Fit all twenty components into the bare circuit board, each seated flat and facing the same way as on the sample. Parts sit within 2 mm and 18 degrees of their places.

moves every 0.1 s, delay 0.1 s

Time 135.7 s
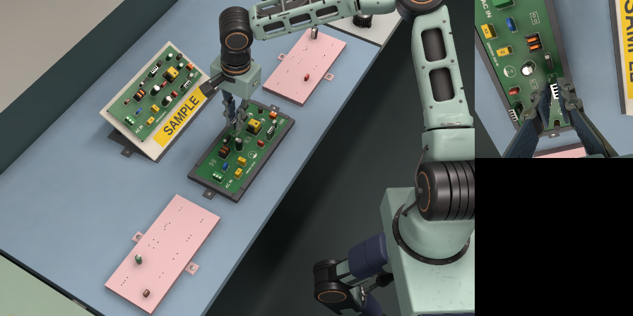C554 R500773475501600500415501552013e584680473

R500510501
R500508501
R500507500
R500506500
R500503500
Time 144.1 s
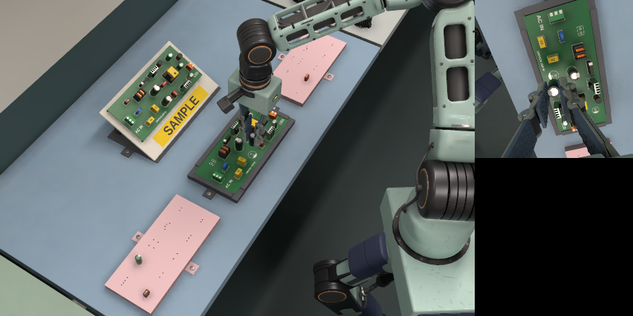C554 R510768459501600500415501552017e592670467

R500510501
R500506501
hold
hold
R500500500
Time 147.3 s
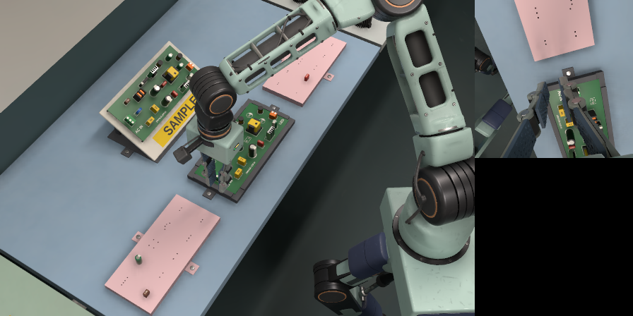C554 R487766422501600501415501552019e561667456

R465500444
R465500444
R466500444
R466500444
R466501446
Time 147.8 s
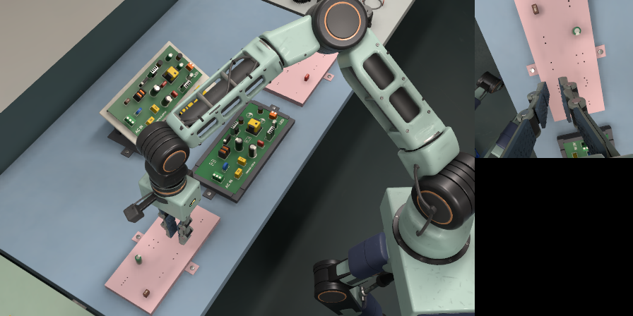C554 R468766391502600501415501552019e536673440

R469504451
R474509459
R483514473
R491517487
R497518497
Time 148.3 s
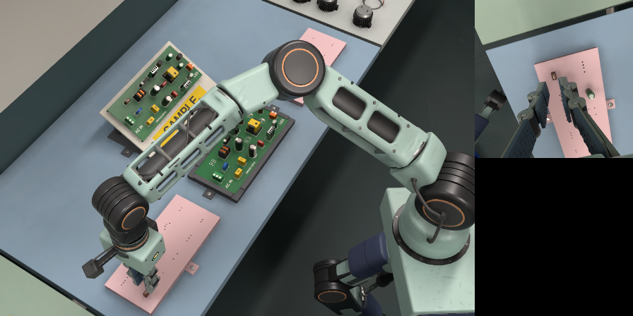C554 R456772373501600501415501552019e522682425

R499519500
R500517500
R500513501
R500508500
R500504500
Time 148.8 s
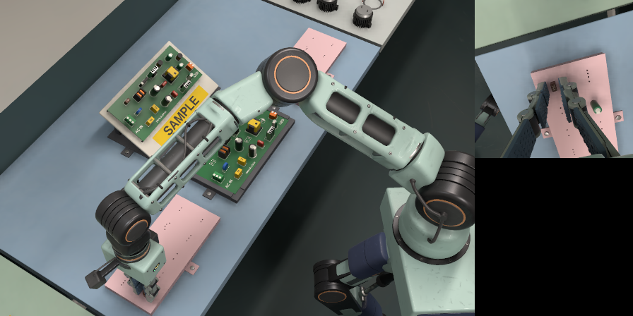C554 R456780373501600501415500552019e520686426

hold
hold
hold
R500500500500500500481
hold
hold
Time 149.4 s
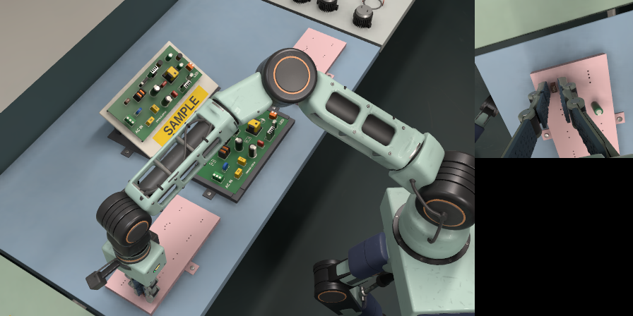C554 R456780373501600501415500552008e520686426

hold
hold
hold
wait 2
R500495500
R500489501
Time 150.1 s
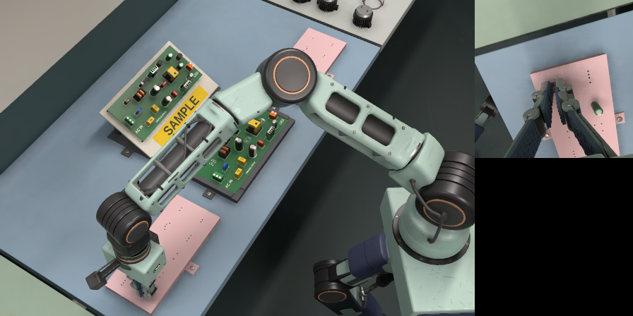C554 R456779372501600501415500552007e520685426

R501483502
R502478504
R505475513
R509475524
R514481537
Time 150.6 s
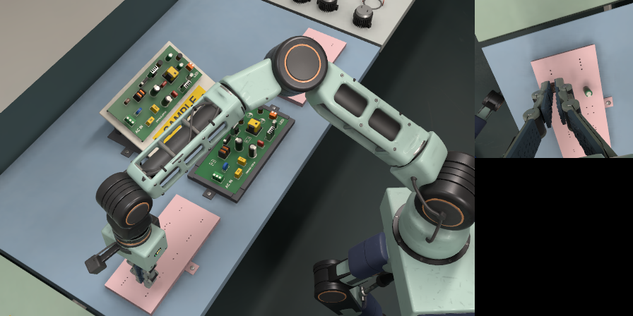C554 R458767378500600501415500552007e526679430

R518486548
R521493554
R522498557
R522500559
R522500559
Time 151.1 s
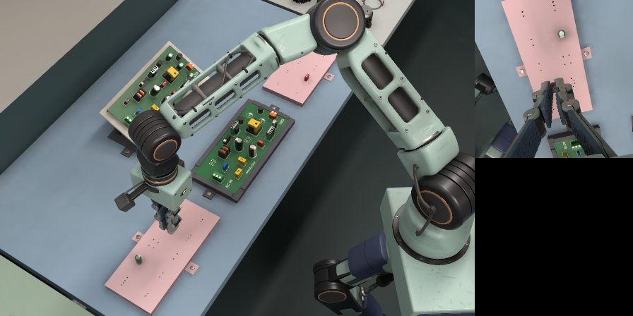C554 R469763408500600500415500552007e544673448

R522500558
R522500557
R523501560
R522501558
R519504551
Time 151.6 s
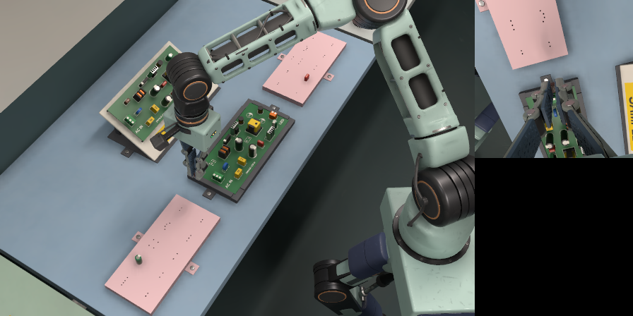C554 R482764440500600500414500552007e564672461

R516507543
R511510529
R505512514
R502515505
R501515502
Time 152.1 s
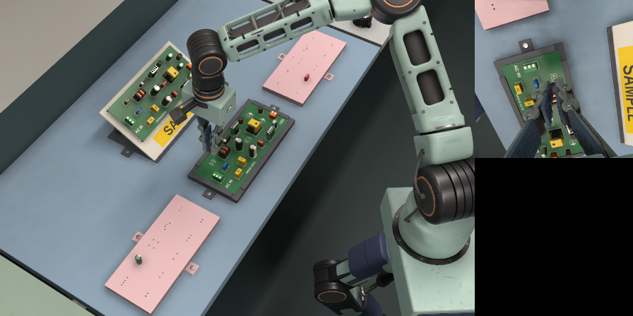C554 R487769453501600500415501552007e570675466

R500512500
R500510499
R500507499
hold
hold
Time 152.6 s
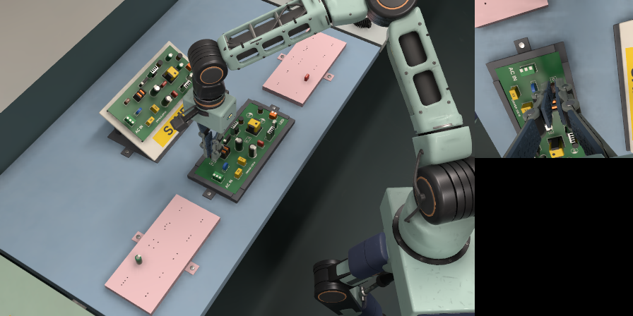C554 R487774453501600500415501552007e569677467

hold
R500505501
R499510501
R499510500
R500507500
R501507500
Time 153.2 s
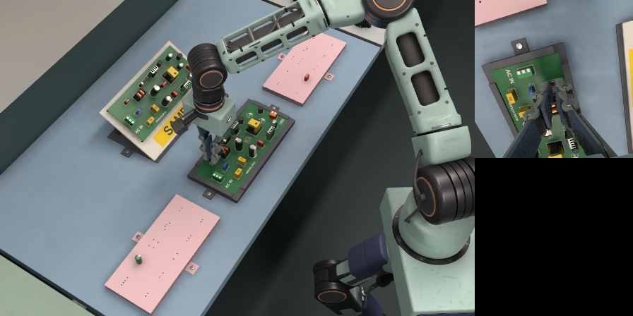C554 R487778453501600500415501552007e568679468

R500506500
R500503500
R500501500
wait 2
R500501500500500499510
R500501500500500499505
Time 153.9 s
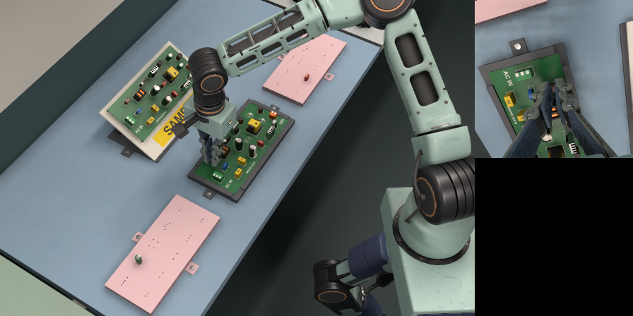C554 R487779453501600500415500552007e567679468

hold
hold
hold
hold
R500495500
R499489498
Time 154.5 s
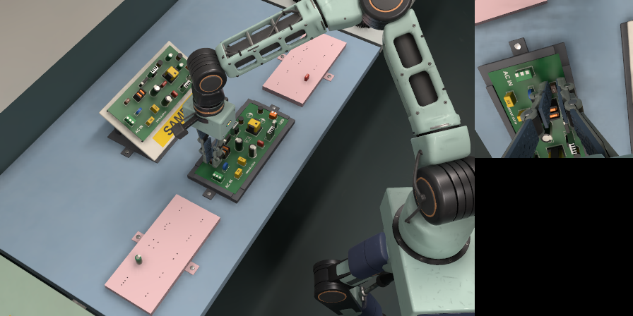C554 R487779453502600500415501552012e567679468

R495483491
R490479483
R482478470
R477480459500500500513
R471485451
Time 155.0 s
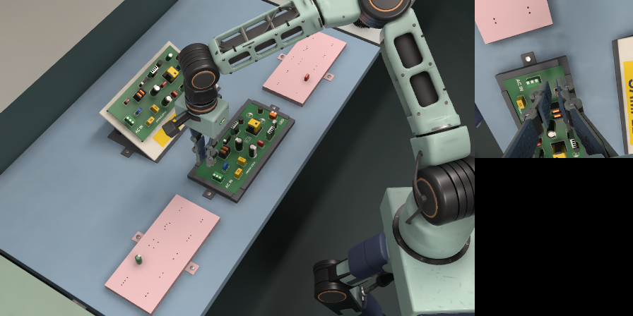C554 R481769443501600500415501552012e560675462

R469491445
R467497443
R467499442
R467500443499500501500
R468501444
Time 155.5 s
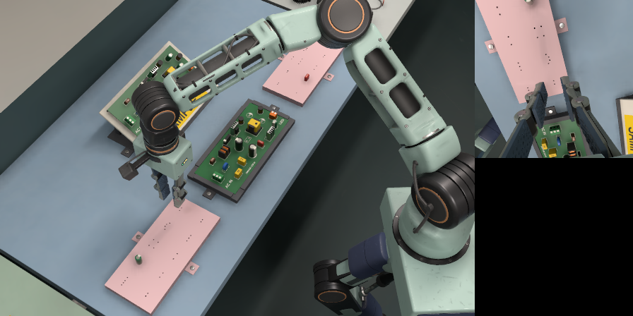C554 R463766413502600501415501552025e538678447

R471505450
R476509457
R485513474
R492516486
R496517496
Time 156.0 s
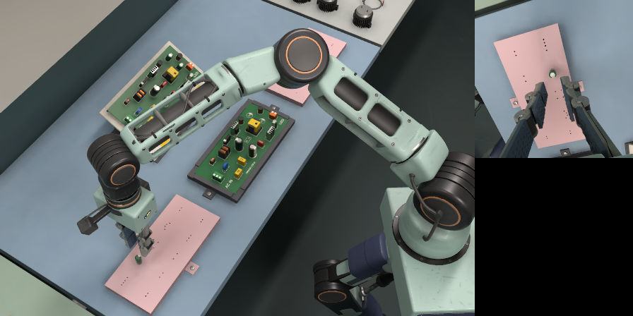C554 R451770391502600501415501552025e524685434

R499518499
R500516500
R500513501
R500508501
hold
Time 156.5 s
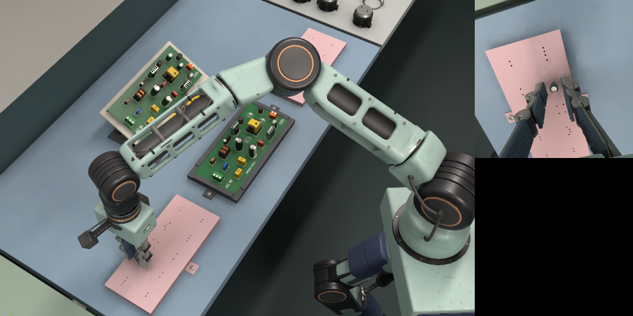C554 R450779391501600500415501552025e523688434

hold
R500500500
hold
hold
R500500500500500500482
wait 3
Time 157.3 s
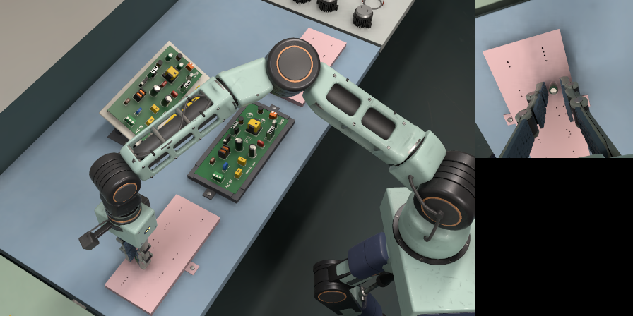C554 R450779391501600500415501552013e523688434

hold
hold
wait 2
R500495500
R500490500
R501483501
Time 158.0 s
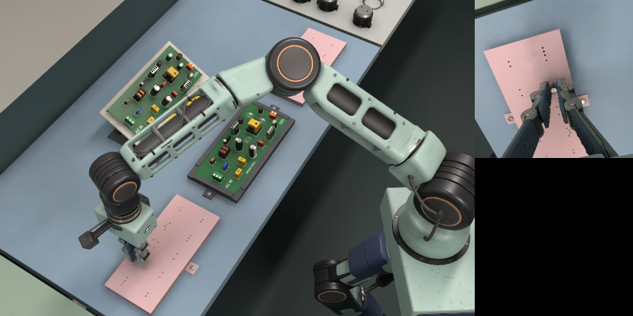C554 R450777391501600500415501552012e523687434

R503478504
R509475511
R515476520
R522480533
R529486542
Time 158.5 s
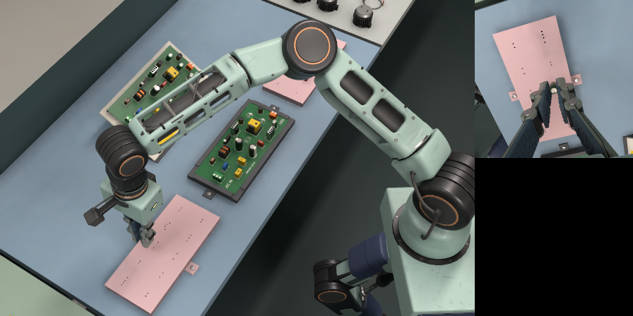C554 R457765400500600500415500552012e532679441

R533492548
R535497551
R536500552
R536501553
R536501551
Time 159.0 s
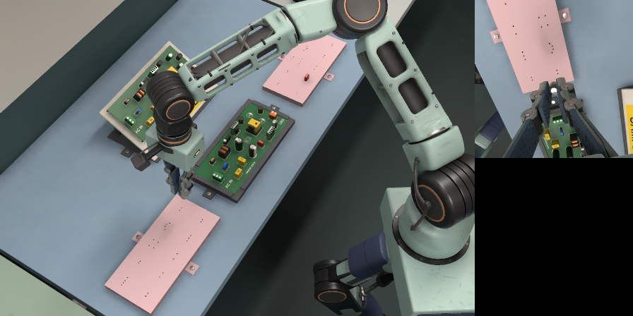C554 R476763427500600500415500552012e556673457

R535500550
R535500551
R536500553
R537500553
R536500552
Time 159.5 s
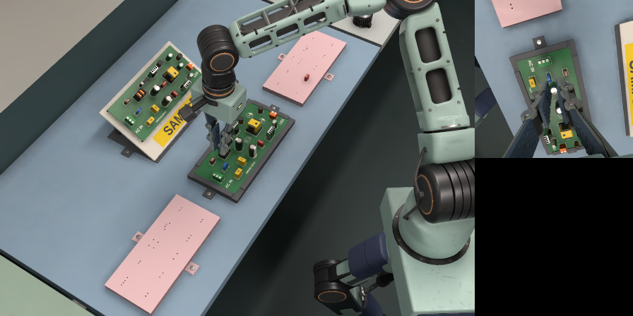C554 R496762455500600499415501552012e580671466

R536500552
R535501551
R532504545
R527507538
R517510525
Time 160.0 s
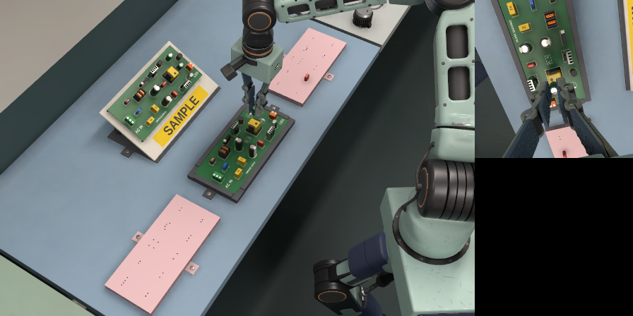C554 R514764481500600499414501552012e598674470

R508513512
R502514504
R501514501
R500513500
R499510500
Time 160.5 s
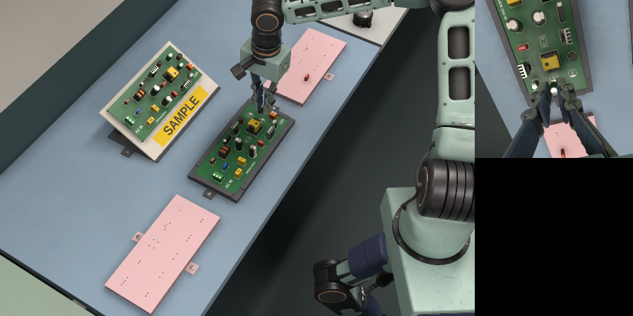C554 R516771484501600499415501552012e599677472

R500506500
R500503500
hold
hold
hold
R500505500
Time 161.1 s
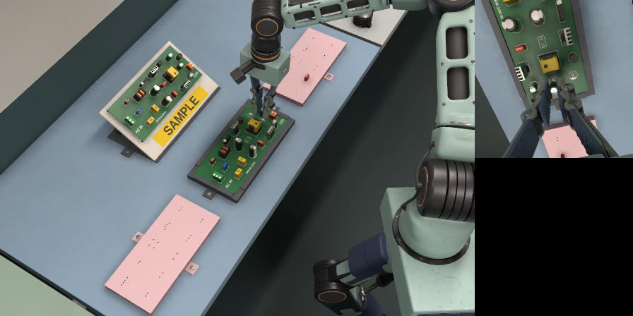C554 R516773484501600499415501552012e599678473

R500509500
R500510500
R500508500
R500507500
R500505500
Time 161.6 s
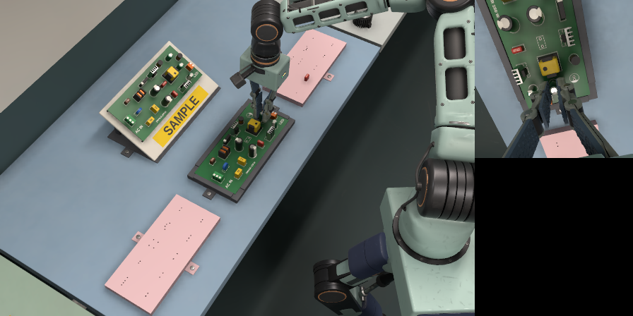C554 R516777484501600499415501552012e598680474

R500503500
hold
hold
R500501500500500500510
R500501500500500500505
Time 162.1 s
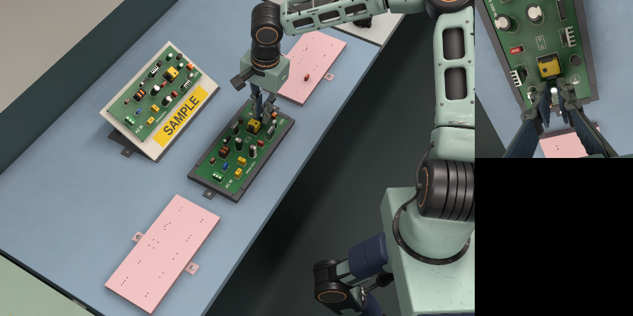C554 R516778484501600499415501552012e598680474

hold
hold
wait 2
R500495500
R500489500
R501483500
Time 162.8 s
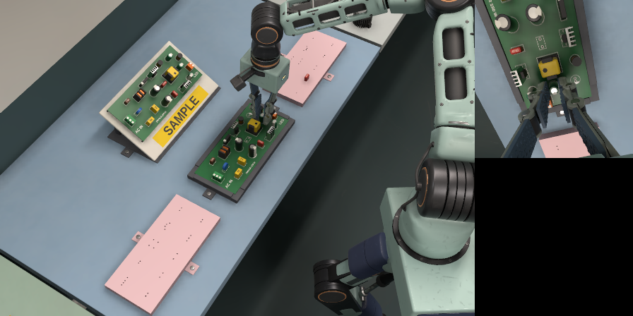C554 R516777484501600499415501552017e598679474

R502479502500500500503
R507479508
R513481516
R523488527
R532494538
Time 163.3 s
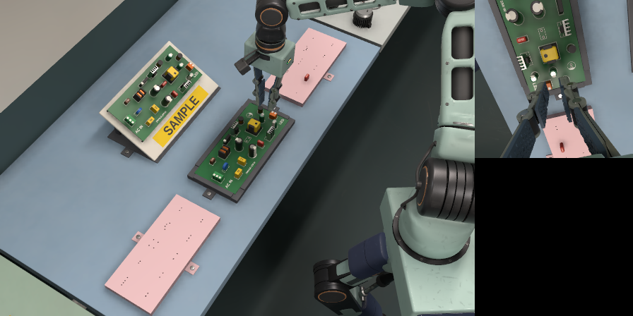C554 R520767489500600500414500552020e604676471

R540498546
R541500549
R539505546
R533510540
R521514526
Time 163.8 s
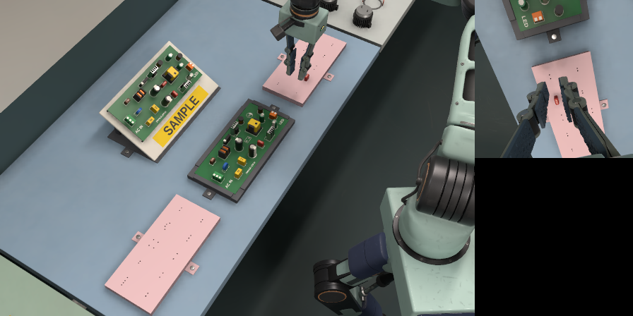C554 R541767514500600499415501552020e617682472

R511517513
R503519504
R500519501
R499516500
R500513500
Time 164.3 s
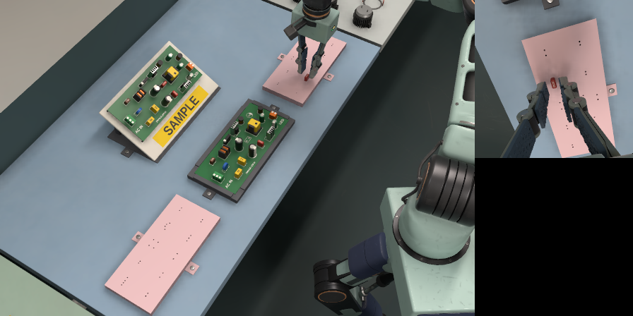C554 R545777519500600499414501552020e617687475

R500508499
R500504499
R500501500
hold
hold
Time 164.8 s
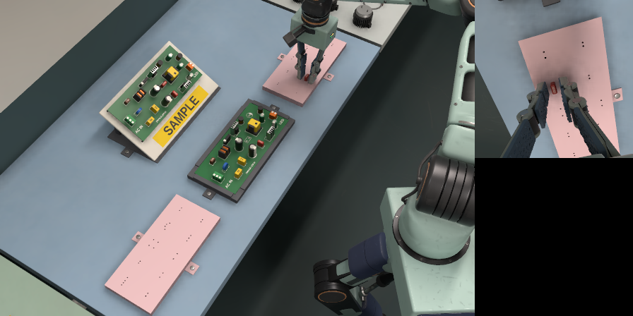C554 R545780519500600499414501552020e618688475

hold
R500500500500500500480
hold
hold
hold
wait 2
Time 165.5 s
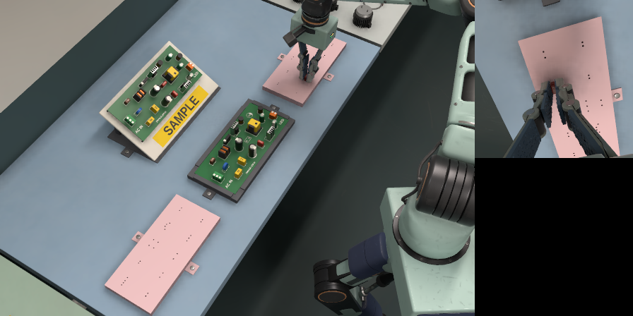C554 R545780519500600499414501552007e618688475

hold
hold
R500495500
R500489500
R499482499
R497478496
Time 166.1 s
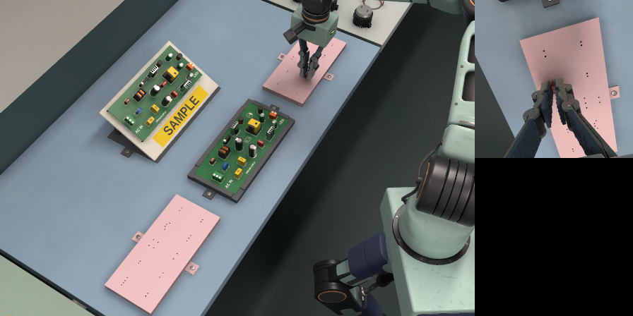C554 R545775519500600499415501552007e618686474

R491475488
R484476478
R474481467
R466486458
R462493452
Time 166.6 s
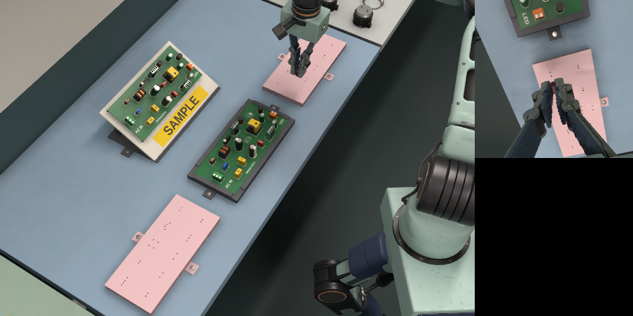C554 R534764505501600500415501552007e613677470

R460498448
R459500447
R460500449
R464504453
R471507461
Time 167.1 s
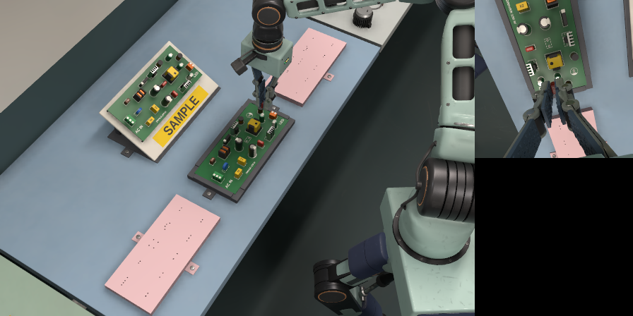C554 R513764477501600500415501552007e597672469

R481510475
R490513488
R497514496
R499514499
R500512500
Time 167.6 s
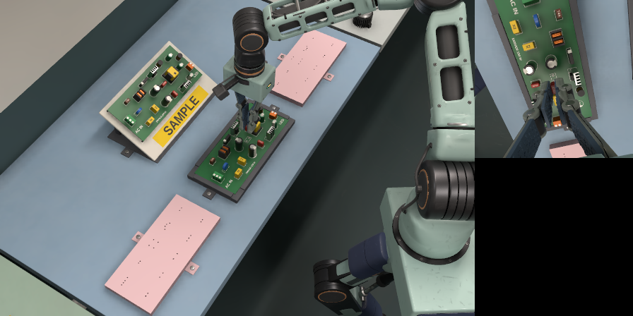C554 R507771470501600500415501552007e590674470

R500510501
R500506500
R500503500
hold
hold
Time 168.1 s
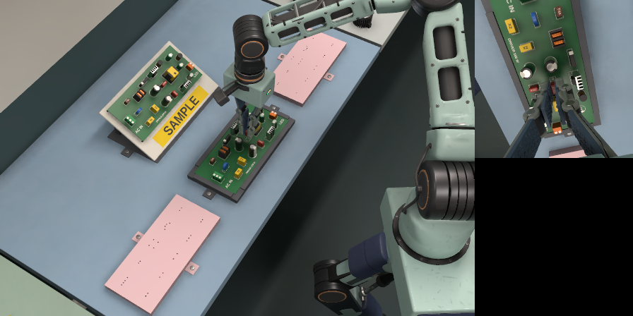C554 R507774470501600500415501552007e590675471

hold
R500505500
R500509500
R500510500
R500508500
R500507500
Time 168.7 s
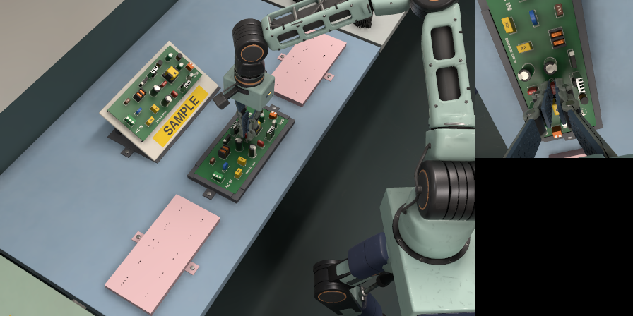C554 R507778470501600500415501552007e589677472

R501506500
hold
hold
hold
R500501500500500500510
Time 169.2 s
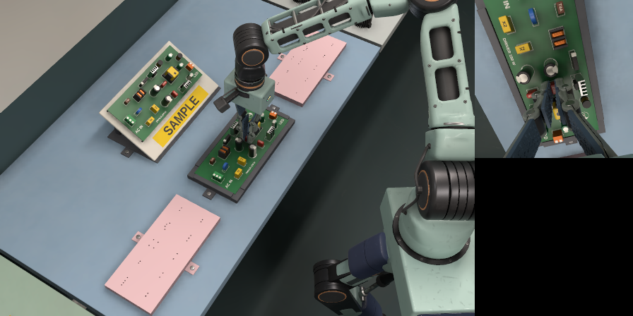C554 R507779470501600500415501552007e589677472

R500501500500500500506
hold
hold
hold
hold
R500488500
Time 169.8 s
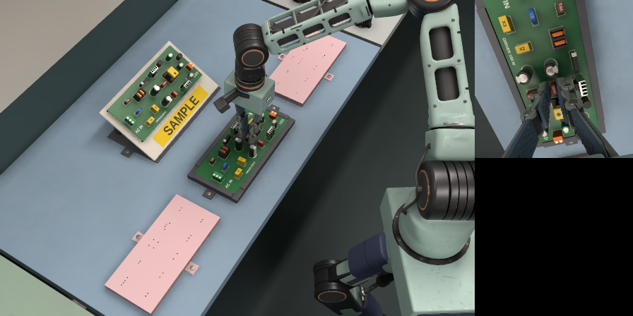C554 R507780470501600500415501552013e589677472

R500473500
R500456501
R499443501500499500500
R496434503501497500500
R492431506502495500500e500483486
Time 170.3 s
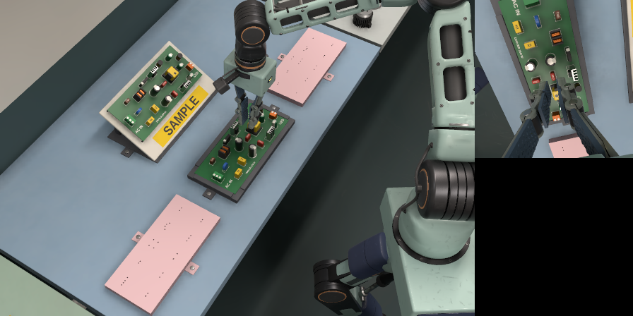C554 R507758470500600500414500551013e593668465

R486438511504492501500e493488490
R482450515505489501500
R477468519506486502500
R473486523507484502500
R469496528509482503500
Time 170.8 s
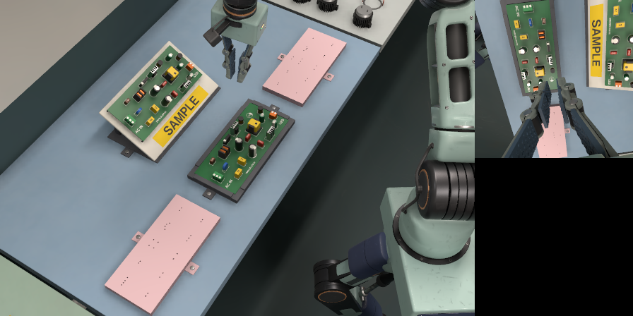C554 R498731478496600508406493533013e586665463

R467499529510480503500
R466500530511479504500
R464501532511478505500
R463501534511478505500
R463501535512477504500
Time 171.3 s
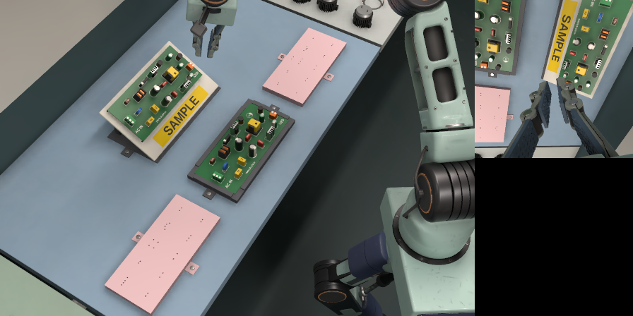C554 R479731495484596522401485493013e576673467

R463501535512477504500
R463501535512478505500
R465501534511479505500
R467500532510479505500
R470501529510481504500
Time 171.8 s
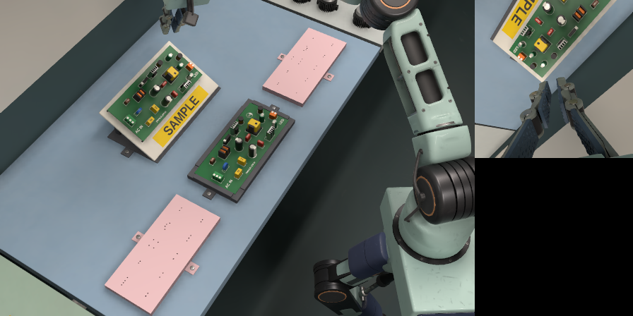C554 R460731513467590529414484451013e566683470

R472501527510483504500
R475501523508485503500
R480501520506488503500
R484501516505491503500
R489502511504494502500
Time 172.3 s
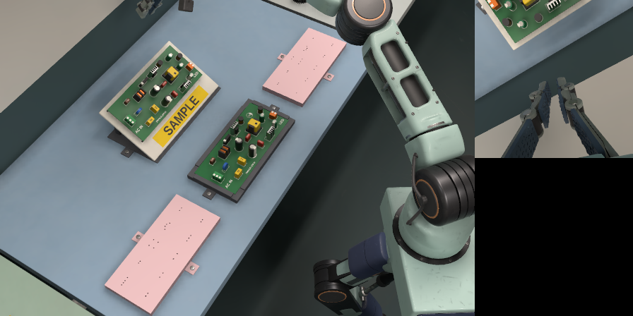C554 R447732526454584529433488427013e557692470

R494501505503496501500
R498502501
hold
hold
R500501500
